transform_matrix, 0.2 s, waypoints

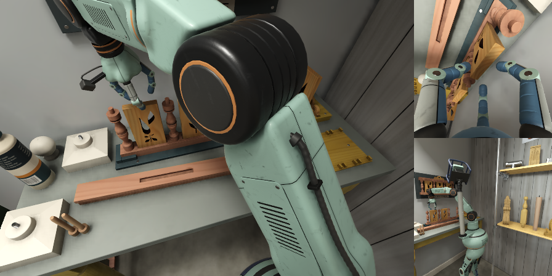R 533 241 216, 12 -16 -98, 99 2 12, 54, tips 0 -34 146, 31 18 147, -31 18 147. Base. Head -17 49. Camera 44 188 560, 63 -19 -75, -29 -96 0
matrix: 0.000 0.992 0.124 0.533 0.986 0.021 -0.164 0.241 -0.166 0.123 -0.979 0.216; gripper: 0.054; thumb: 0.000 -0.034 0.146; index: 0.031 0.018 0.147; middle: -0.031 0.018 0.147
base: 0.000 0.000 0.000
head: -0.290 0.853

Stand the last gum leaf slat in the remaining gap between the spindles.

matrix: -0.095 0.985 0.143 0.537 0.978 0.119 -0.172 0.197 -0.187 0.123 -0.975 0.234; gripper: 0.051; thumb: 0.000 -0.033 0.146; index: 0.029 0.017 0.147; middle: -0.030 0.017 0.147
